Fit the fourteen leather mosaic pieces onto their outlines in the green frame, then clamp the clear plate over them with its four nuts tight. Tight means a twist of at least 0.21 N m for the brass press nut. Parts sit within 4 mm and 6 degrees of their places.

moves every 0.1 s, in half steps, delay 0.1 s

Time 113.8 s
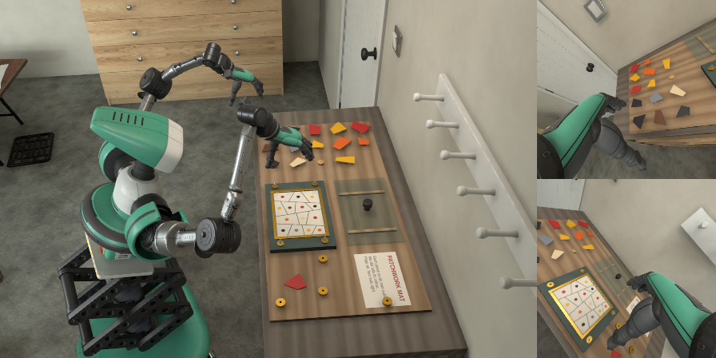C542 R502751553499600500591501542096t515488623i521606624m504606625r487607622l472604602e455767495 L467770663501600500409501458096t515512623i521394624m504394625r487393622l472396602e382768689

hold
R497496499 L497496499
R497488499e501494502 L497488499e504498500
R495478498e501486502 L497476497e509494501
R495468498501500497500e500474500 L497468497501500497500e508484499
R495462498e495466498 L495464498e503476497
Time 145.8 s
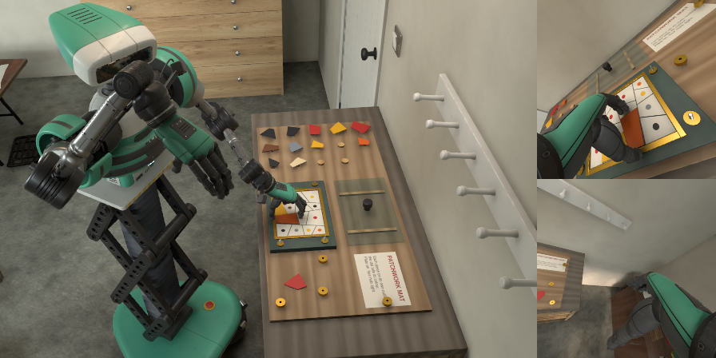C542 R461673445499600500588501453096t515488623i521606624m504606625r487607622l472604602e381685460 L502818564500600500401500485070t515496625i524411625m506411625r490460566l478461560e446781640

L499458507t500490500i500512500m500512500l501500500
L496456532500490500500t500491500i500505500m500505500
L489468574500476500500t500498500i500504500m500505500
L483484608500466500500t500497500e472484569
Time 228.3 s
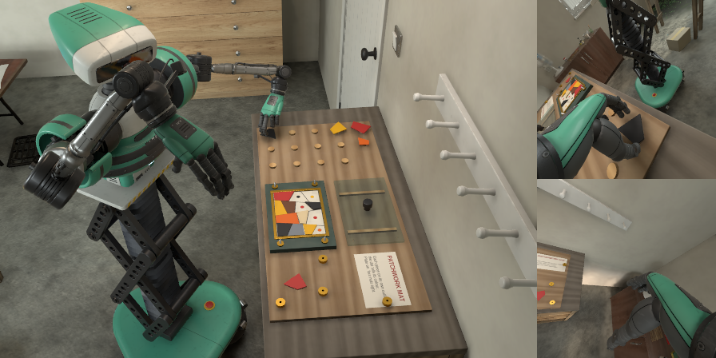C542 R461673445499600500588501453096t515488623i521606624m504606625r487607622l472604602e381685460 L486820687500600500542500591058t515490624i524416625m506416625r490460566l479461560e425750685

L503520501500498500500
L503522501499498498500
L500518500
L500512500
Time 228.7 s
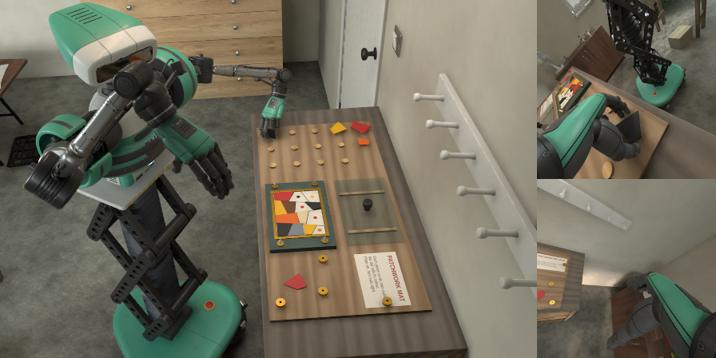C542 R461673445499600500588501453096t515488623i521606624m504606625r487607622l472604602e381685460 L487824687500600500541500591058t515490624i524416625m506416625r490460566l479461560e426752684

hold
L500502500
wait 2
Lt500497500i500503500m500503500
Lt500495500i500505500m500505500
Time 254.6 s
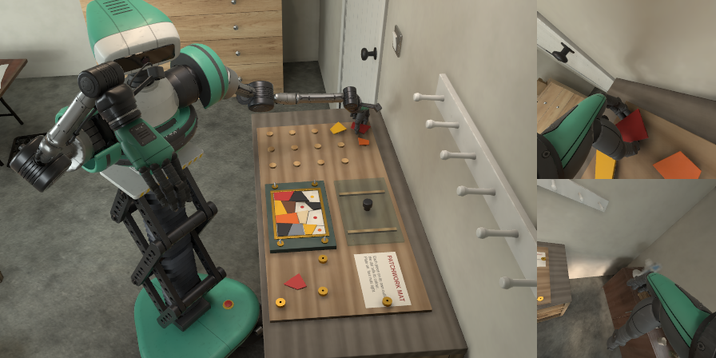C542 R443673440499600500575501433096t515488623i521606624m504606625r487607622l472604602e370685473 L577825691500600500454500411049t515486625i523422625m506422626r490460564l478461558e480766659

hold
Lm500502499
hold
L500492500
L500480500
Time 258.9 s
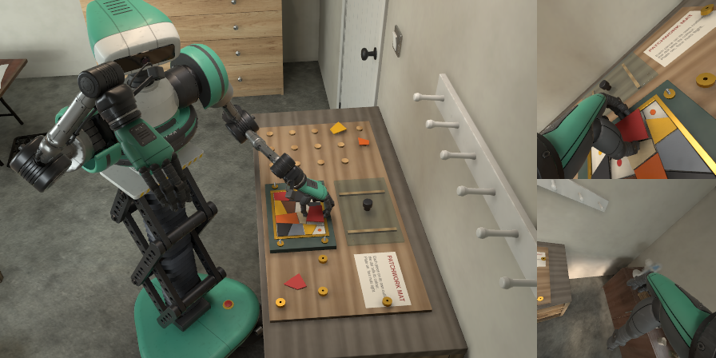C542 R443673440499600500575501433096t515488623i521606624m504606625r487607622l472604602e370685473 L525819565500600500400500496048t515486625i523422626m506422625r490460564l478460557e463785641

hold
hold
L500498500
hold
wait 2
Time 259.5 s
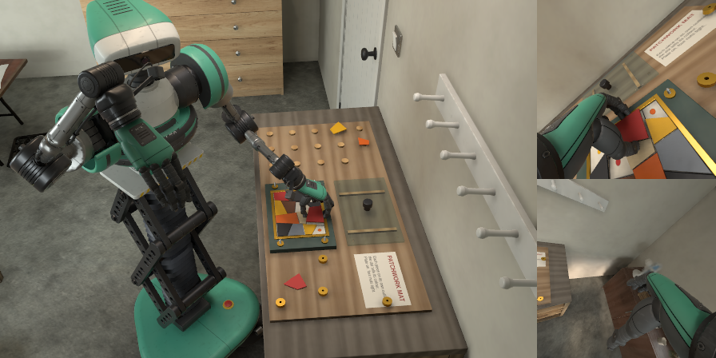C542 R443673440499600500575501433096t515488623i521606624m504606625r487607622l472604602e370685473 L525819565500600500400500496048t515486625i523422626m506422625r490460564l478460557e463785641

Lt499498500m500501500
Lt500499500
Lt500501500i500499500m500499500
Lt500501500i500498500
Lt500502500i500497500m500498500
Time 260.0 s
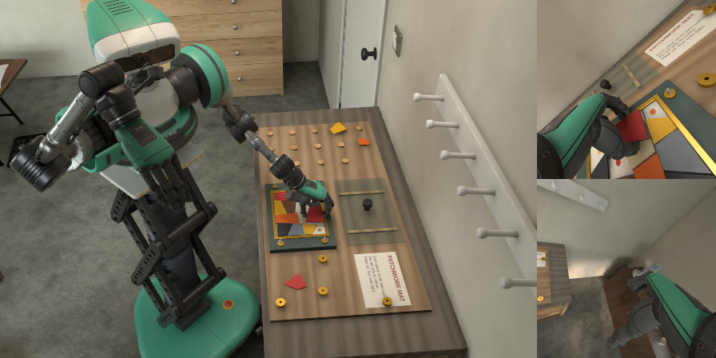C542 R443673440499600500575501433096t515488623i521606624m504606625r487607622l472604602e370685473 L525819565500600500400500496050t515487625i523421626m506421625r490460564l478460557e463785641

Li500498500m500498500
Lt500501500m500498500r500500501l500500501
Lr500500502
Ll500500501
Ll500500501
hold
Ll501501501
hold
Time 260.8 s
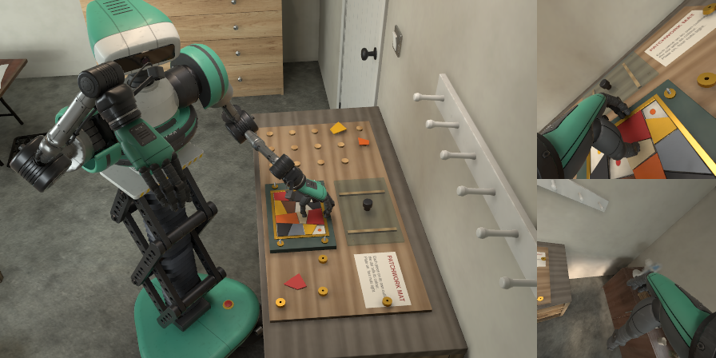C542 R443673440499600500575501433096t515488623i521606624m504606625r487607622l472604602e370685473 L525819565500600500400500496054t515488625i523419626m507419625r490460566l479461559e463785641

hold
L500500506
L500498517e503494518
L499498530e499490530
L498498544
L497498553501500502500
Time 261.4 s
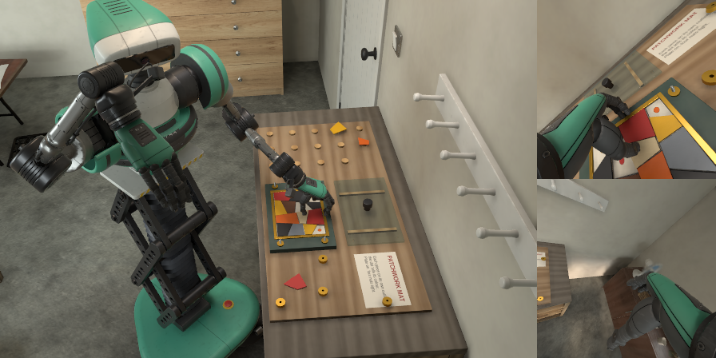C542 R443673440499600501575501433096t515488623i521606624m504606625r487607622l472604602e370685473 L525819571500600500400500496054t515488625i523419626m507419625r491460566l479461559e462783647

L498500555
L500500543
L500500528
L500498515
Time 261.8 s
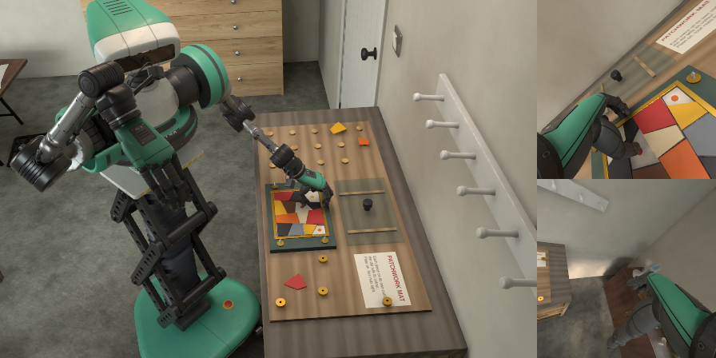C542 R443673440499600500575501433096t515488623i521606624m504606625r487607622l472604602e370685473 L525819580500600500400500496054t515488625i523419626m507419625r491460566l479461559e460780655

L500500511
hold
hold
hold
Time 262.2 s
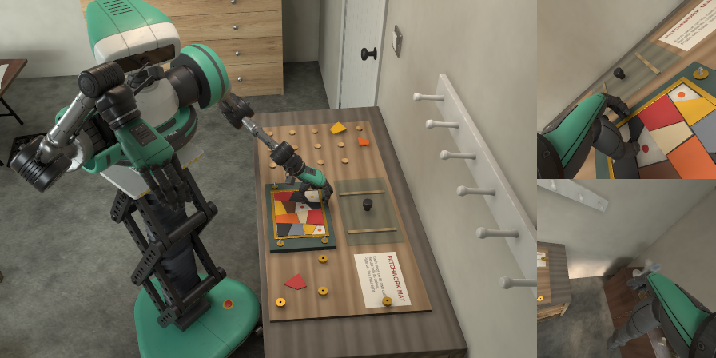C542 R443673440499600500575501433096t515488623i521606624m504606625r487607622l472604602e370685473 L525819581500600500400500496054t515488625i523419626m507419625r491460566l479461559e459780656

L499500503
L500498504
L500498506
L501500508
L501500508
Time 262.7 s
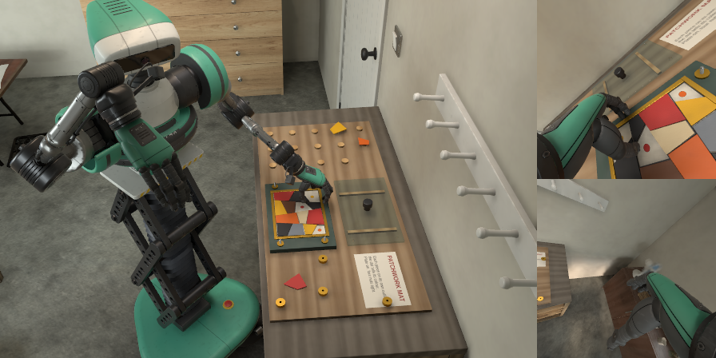C542 R443673440499600500575501433096t515488623i521606624m504606625r487607622l472604602e370685473 L525819582500600500400500496054t515488625i523419626m507419625r491460566l479461559e459780657

L501498508
L500498506
L499500503
hold
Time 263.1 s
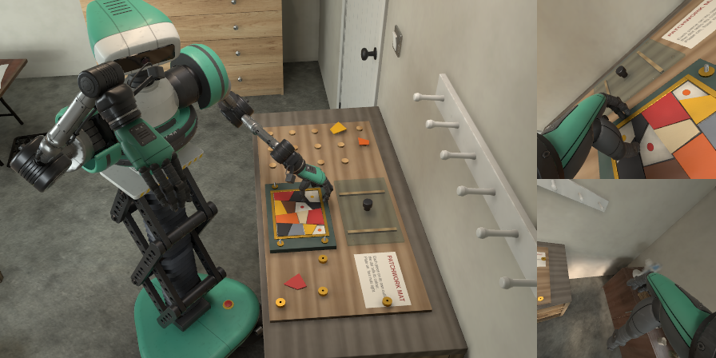C542 R443673440499600500575501433096t515488623i521606624m504606625r487607622l472604602e370685473 L525819583500600500400500496054t515488625i523419626m507419625r491460566l479461559e458779658

hold
L498494501
L496488501
L485486506
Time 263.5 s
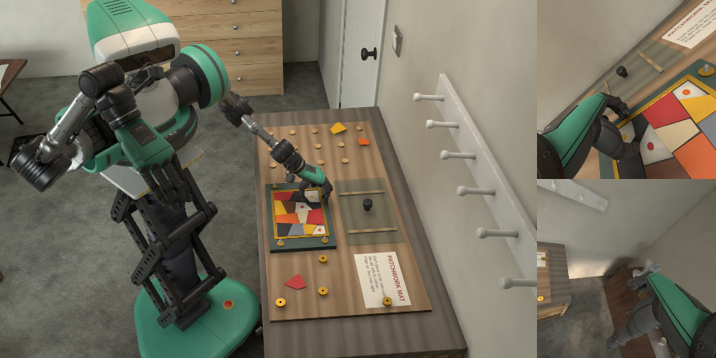C542 R443673440499600500575501433096t515488623i521606624m504606625r487607622l472604602e370685473 L525818584500600500400500496054t515488625i523419626m507419625r491460566l479461559e458779658

L470488512
L455492518
L447496519e471486531
L455500516
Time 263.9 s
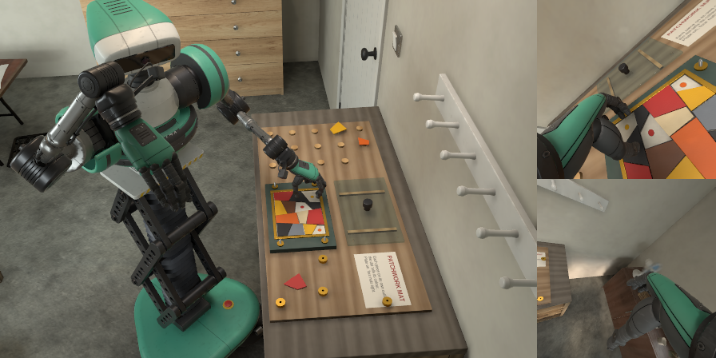C542 R443673440499600501575501433096t515488623i521606624m504606625r487607622l472604602e370685473 L516816587500600500400500496054t515488625i523419626m507419625r491460566l479461559e453777663

L468500511
L481500507
L489500504
L494500502
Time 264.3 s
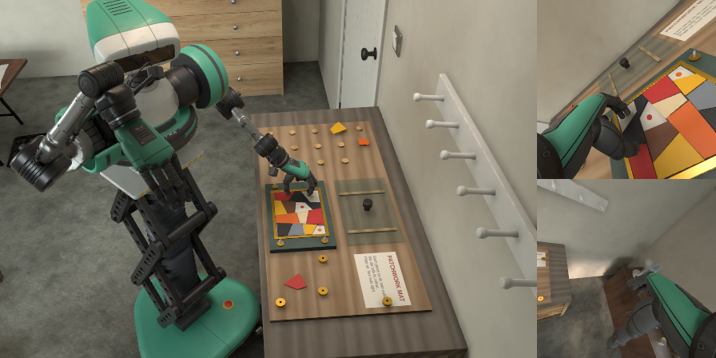C542 R443673440499600500575501433096t515488623i521606624m504606625r487607622l472604602e370685473 L512816589500600500400500496054t515488625i523419626m507419625r491460566l479461559e450776666

hold
hold
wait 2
L499492498
L500484494
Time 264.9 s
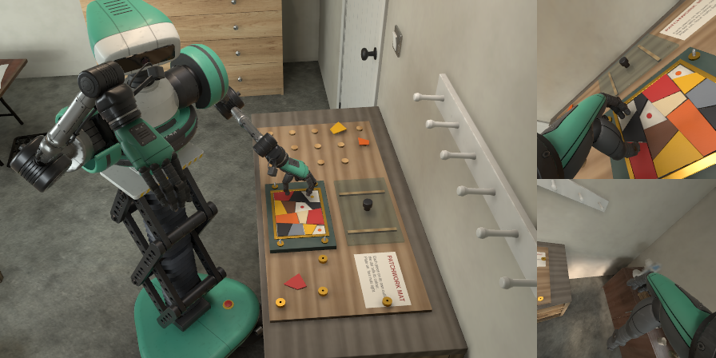C542 R443673440499600500575501433096t515488623i521606624m504606625r487607622l472604602e370685473 L512816589500600500400500496054t515488625i523419626m507419625r491460566l479461559e450776666

L502486473
L503494449
L506498413
L508500391
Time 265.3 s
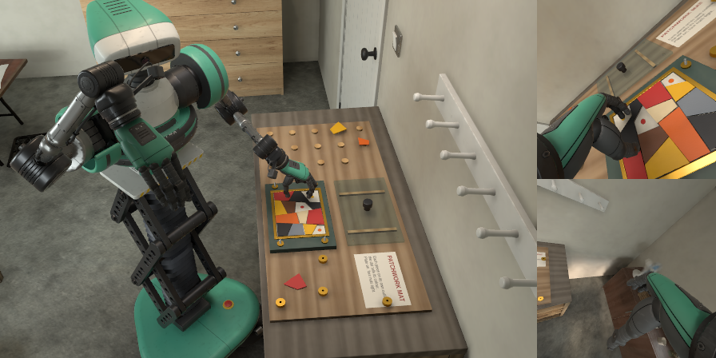C542 R443673440499600500575501433096t515488623i521606624m504606625r487607622l472604602e370685473 L512814575500600500400500496054t515488625i523419626m507419625r491460566l479461559e455781656

L508504396
L506512418
L502520456
L499524486
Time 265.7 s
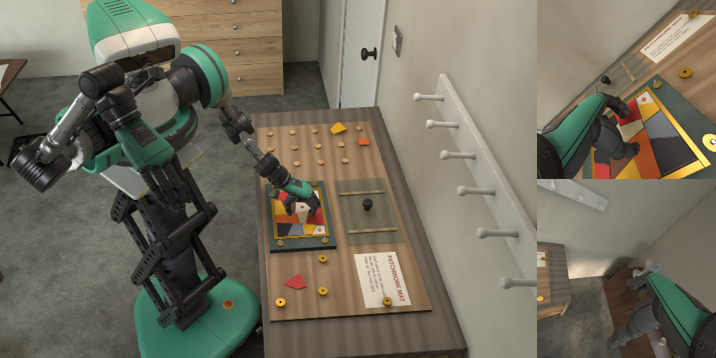C542 R443673440499600501575501433096t515488623i521606624m504606625r487607622l472604602e370685473 L513817561500600501400500496054t515488625i523419626m507419625r491460566l479461559e460787640

L499520503
L499514503
L501506502
hold
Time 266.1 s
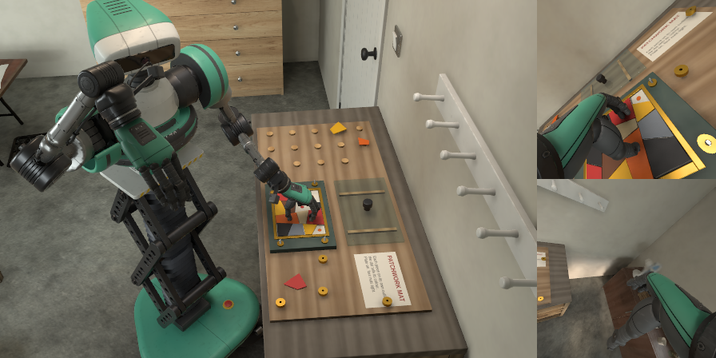C542 R443673440499600500575501433096t515488623i521606624m504606625r487607622l472604602e370685473 L513819561500600500400500496054t515488625i523419625m507419625r491460566l479461559e459787640

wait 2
L500500500
L499500498
L500500496
L500500494
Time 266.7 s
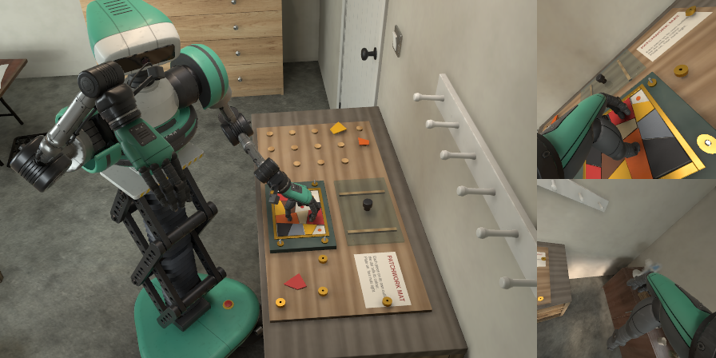C542 R443673440499600500575501433096t515488623i521606624m504606625r487607622l472604602e370685473 L513819561500600500400500496054t515488625i523419625m507419625r491460566l479461559e459787640

L499500492i501500500
L499500492
L500500494
Li500499500
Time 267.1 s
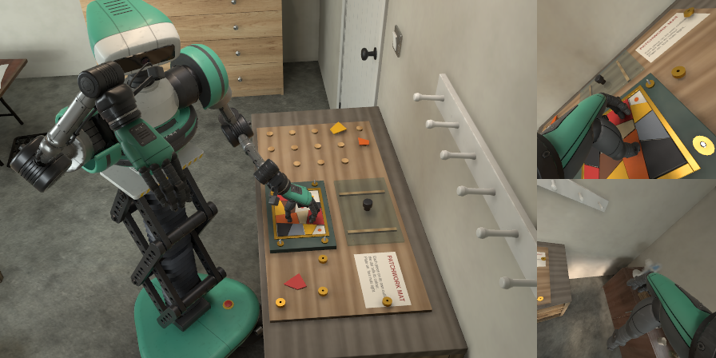C542 R443673440499600500575501433096t515488623i521606624m504606625r487607622l472604602e370685473 L513819559500600500400500496054t515488625i524419625m507419625r491460566l479461559e459787638

hold
hold
L500492500e507496501
L497486499
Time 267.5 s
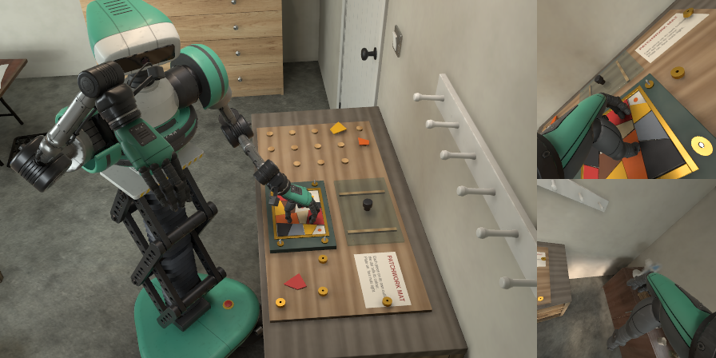C542 R443673440499600500575501433096t515488623i521606624m504606625r487607622l472604602e370685473 L513819559500600500400500496054t515488625i524419625m506419625r491460566l479461559e460787638

L486484493
L472486483i500501500
L454490476
L446496472
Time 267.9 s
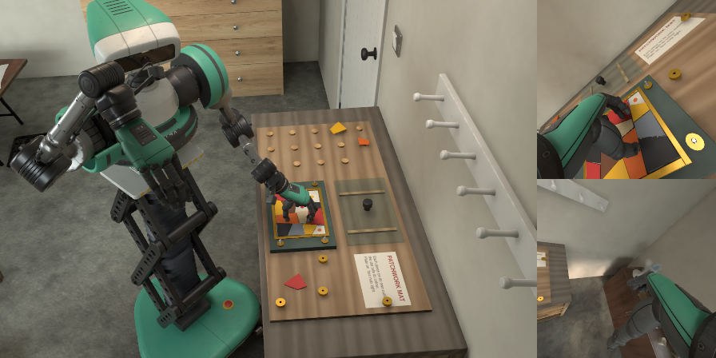C542 R443673440499600500575501433096t515488623i521606624m504606625r487607622l472604602e370685473 L508816556500600500400500496054t515488625i524419625m506419625r491460566l479461559e459788636

L452500476
L465500482
L478500489
L487500494
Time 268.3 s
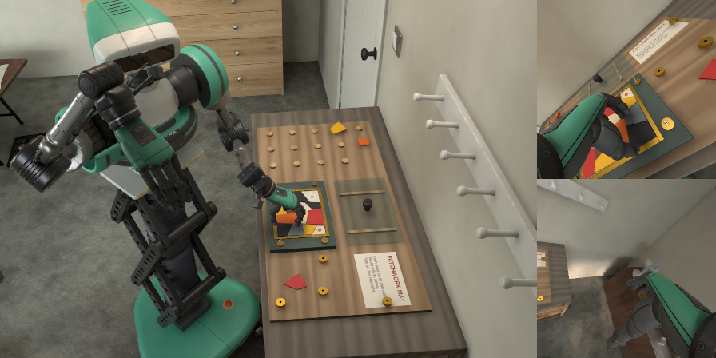C542 R443673440499600500575501433096t515488623i521606624m504606625r487607622l472604602e370685473 L500816553500600500400500496054t515488625i524419626m506419625r491460566l479461559e455789633

L495500498
L497500499
hold
hold
hold
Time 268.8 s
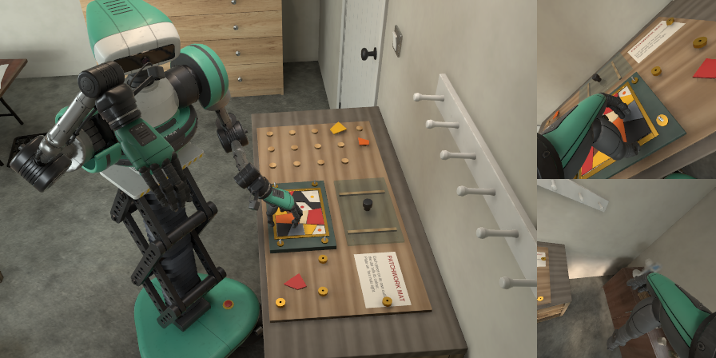C542 R443673440499600500575501433096t515488623i521606624m504606625r487607622l472604602e370685473 L499816552500600500400500496054t515488625i524419626m506419625r491460566l479461559e455789633

L500490500
L503482501
L516472509500504500500
L534468521500508500500e527490519
L568476542500516500500
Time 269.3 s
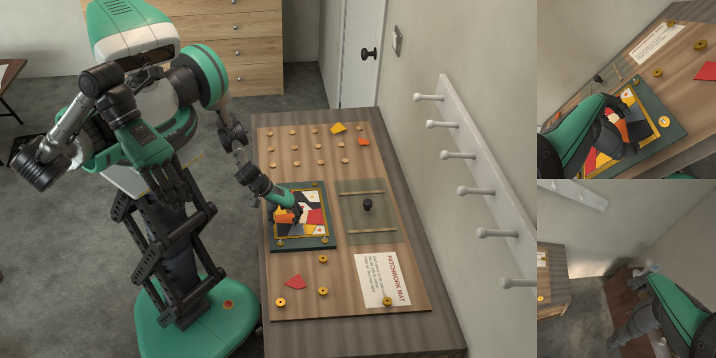C542 R443673440499600501575501433096t515488623i521606624m504606625r487607622l472604602e370685473 L502811554500600500400500499054t515488625i524419626m506419625r491460566l479461559e458788634

L596490561500524500500
L602498582500526500500
L593500598500526500500
L578498613500524500500
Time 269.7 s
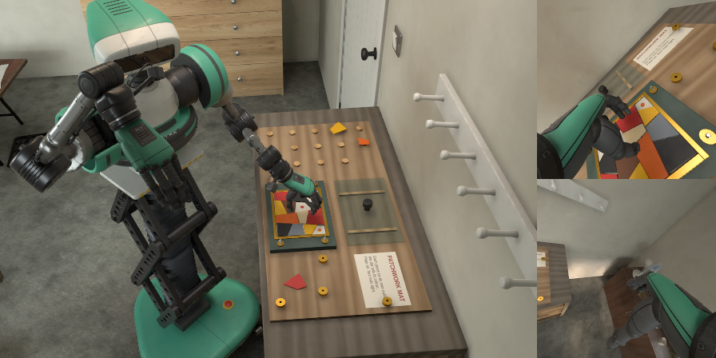C542 R444673440499600500575501433096t515488623i521606624m504606625r487607622l472604602e370685473 L522810569499600501401499516054t515488625i524419626m506419625r491460566l479461559e464781651

L564498621499524498500e489432612
L551498626499522498500
L541498630500522500500
L519498633500524500500
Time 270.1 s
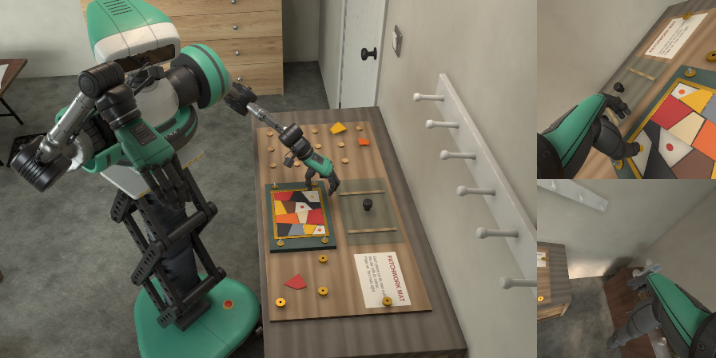C542 R443673440499600501575501433096t515488623i521606624m504606625r487607622l472604602e370685473 L532810592500600500405500530054t515488625i524419625m506419625r491460566l479461559e459767672

L498498634500526500500
L487498639500526500500e409450552
L492498641500526500500e409480521
L503498641502530499500e428514492
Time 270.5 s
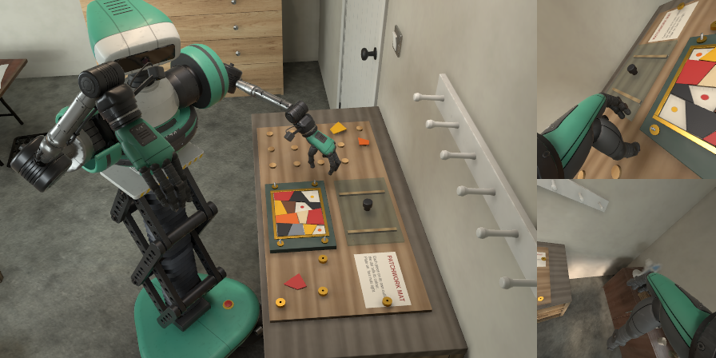C542 R443673440499600501575501433096t515488623i521606624m504606625r487607622l472604602e370685473 L533810620500600500412500547054t515488625i524419626m506419625r491460566l479461559e442757683

L517498640502532499500e460526481
L528502635501532502500e501518487
L538502633501532502500e535500501
L546498630500532500500
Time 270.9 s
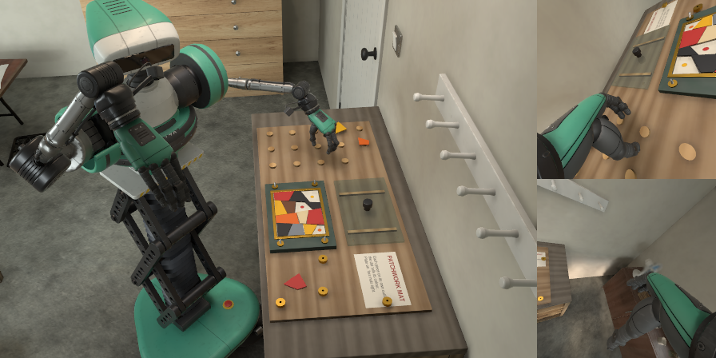C542 R443673440499600500575501433096t515488623i521606624m504606625r487607622l472604602e370685473 L538810652500600500426500567054t515488625i524419626m506419625r491460566l479461559e440761681

L550498631502532499500
L550498631502530499500
L549502627502530499500
L542510610500524500500
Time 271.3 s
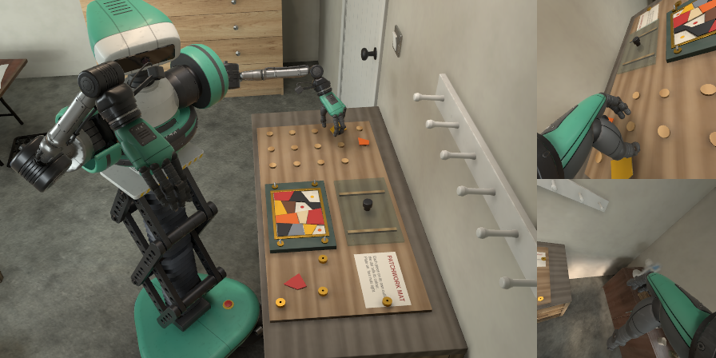C542 R443673440499600500575501433096t515488623i521606624m504606625r487607622l472604602e370685473 L548810675500600499440501580054t515488625i524419626m506419625r491460566l479461559e457756682

L534522590503520501500
L522532560503514501500
L510538530
L500536511
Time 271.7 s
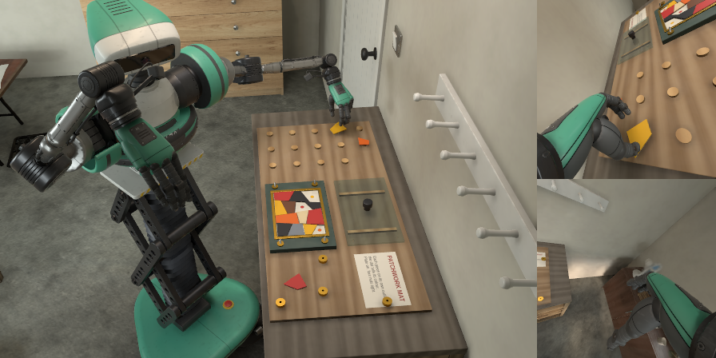C542 R444673440499600500575501433096t515488623i521606624m504606625r487607622l472604602e370685473 L554814691500600499451501587054t515488625i524419626m506419625r491460566l479461559e474750677

L497526503
L498514501
hold
hold
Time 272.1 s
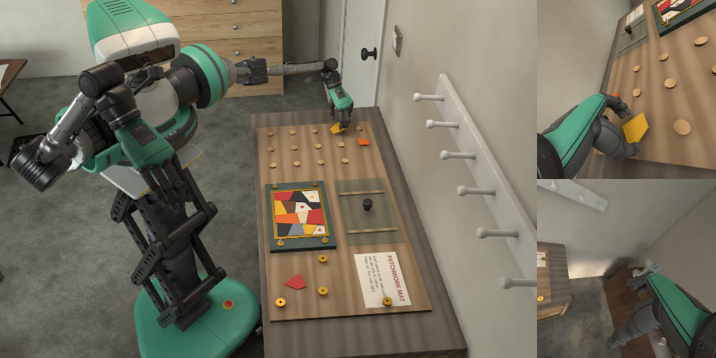C542 R443673440499600500575501433096t515488623i521606624m504606625r487607622l472604602e370685473 L554819691500600500451500587054t515488625i524419626m506419625r491460566l479461559e475751676

hold
hold
L500500500
L502506499502496499500
L504514499
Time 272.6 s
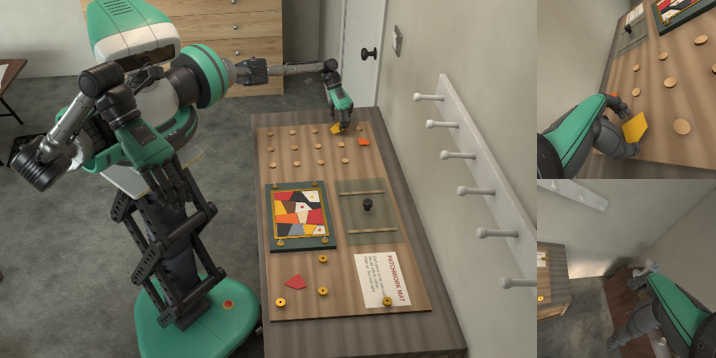C542 R443673440499600500575501433096t515488623i521606624m504606625r487607622l472604602e370685473 L554820691500600500450500587054t515488625i524419626m506419625r491460566l479461559e475751676

L502520499500496500500
L500522500
L500518500500498500500
L500514500
